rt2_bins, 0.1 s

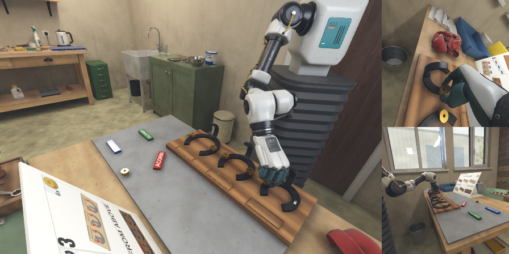R 527 -304 57, 0 0 -100, 93 36 0, 10, tips 11 29 124, 18 62 126, 6 45 69, -10 42 62, -22 41 56. Base. Camera 928 -525 447, -87 -3 -50, -7 100 5

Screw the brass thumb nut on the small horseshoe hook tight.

0 128 128 128 128 128 128 255 126 118 130 127 137 130 128 128 128 128 128 128 128 128 128 128 128 128
